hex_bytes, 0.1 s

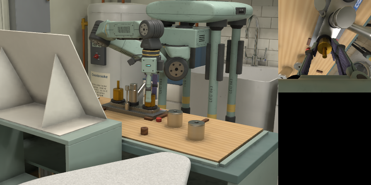R 45 326 1397, 0 100 0, 22 0 98, 39. Camera 412, 0 22 98, 100 -2 0

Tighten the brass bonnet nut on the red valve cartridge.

8047F88017FE7F688CC17
